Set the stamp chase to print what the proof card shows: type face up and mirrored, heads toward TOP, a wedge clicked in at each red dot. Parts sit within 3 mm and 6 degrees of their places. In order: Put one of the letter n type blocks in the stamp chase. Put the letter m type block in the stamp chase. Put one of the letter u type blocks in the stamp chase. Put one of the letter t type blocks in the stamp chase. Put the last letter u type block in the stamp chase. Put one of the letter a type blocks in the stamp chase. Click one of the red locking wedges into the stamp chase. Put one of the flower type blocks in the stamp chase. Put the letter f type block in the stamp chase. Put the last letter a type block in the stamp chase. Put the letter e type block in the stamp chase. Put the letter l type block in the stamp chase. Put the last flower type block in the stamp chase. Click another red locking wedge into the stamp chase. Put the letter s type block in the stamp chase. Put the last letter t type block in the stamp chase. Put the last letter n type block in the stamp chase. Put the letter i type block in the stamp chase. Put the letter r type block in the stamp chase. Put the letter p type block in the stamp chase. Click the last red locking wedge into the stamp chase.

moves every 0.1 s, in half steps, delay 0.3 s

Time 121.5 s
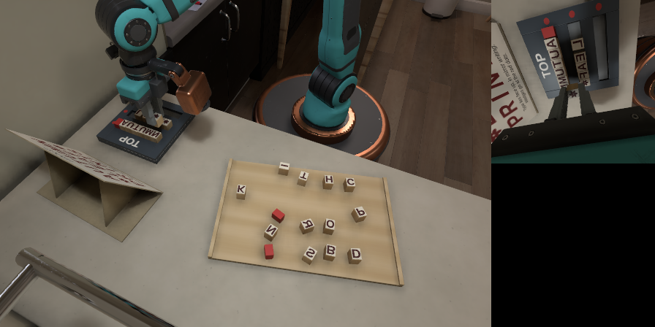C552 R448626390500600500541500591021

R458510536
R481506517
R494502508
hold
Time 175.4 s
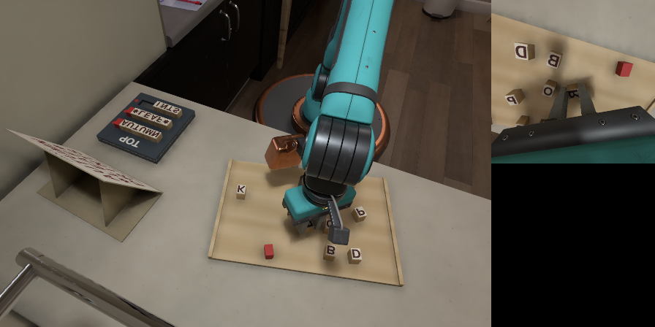C552 R536637322500600500406500466021

R500482502
R500468502
R500458502
R496452506500494500500
R487454515500482500500
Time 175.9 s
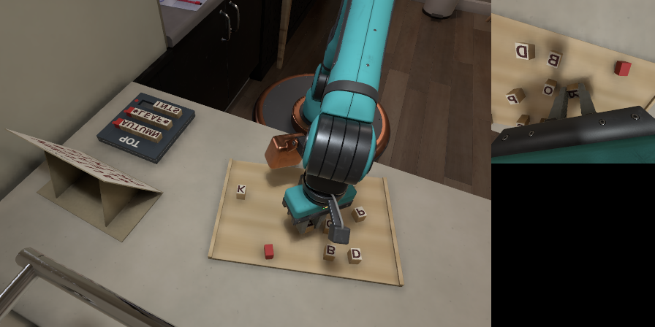C552 R536635322500600500406500466021

R464462534500456500500
R441470557500428500500
R422482576500404500500
R412490586500392500500
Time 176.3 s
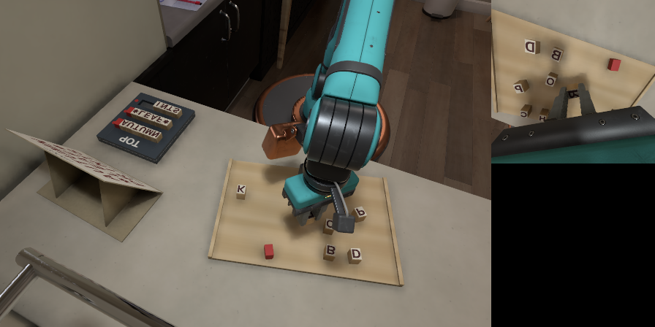C552 R533628324500600500410500456021

R408496590500386500500
R406496590500386502500
R406498590500386502500
R408498590500386502500
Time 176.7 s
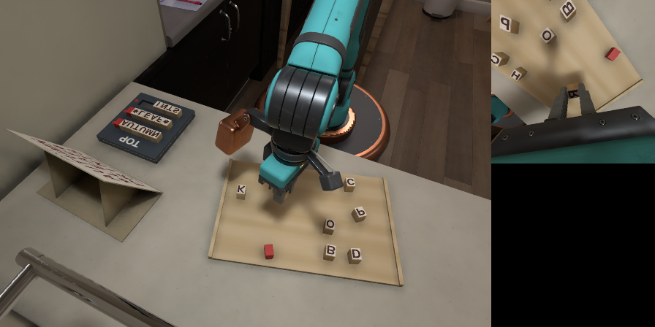C552 R519626337501600500450500413021

R408498590500386502500
R408498590500386502500
R408496590500386502500
R408496590500386500500
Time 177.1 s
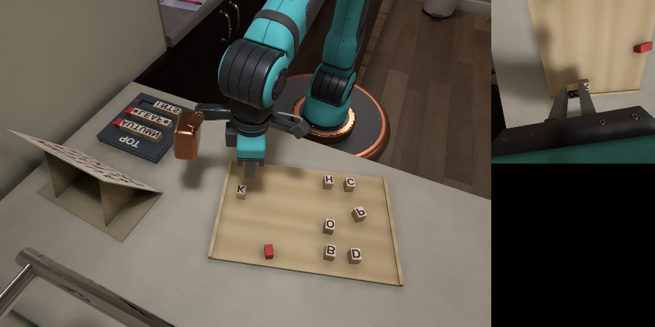C552 R503626352501600500515500401021

R410498590500386500500
R410498588500386500500
R410498588500386502500
R408496588500386502500
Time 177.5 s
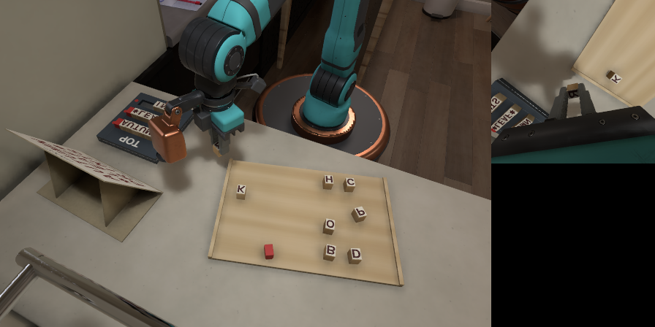C552 R487626367501600500574500432021

R408498590500386502500
R408498588500386500500
R408498588502386500500
R408498588502386502500
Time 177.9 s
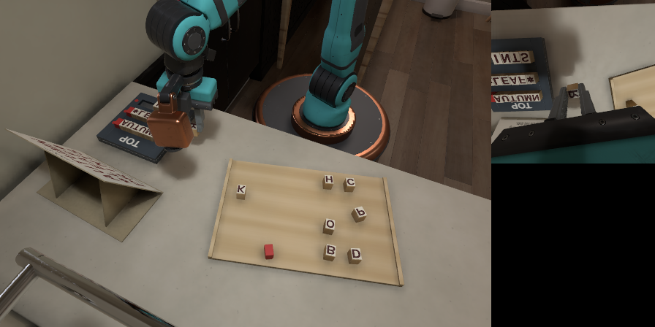C552 R472626382500600499600500493021

R410498590502388502500
R414502586500392502500
R418506580502398500500
R437510561502422500500
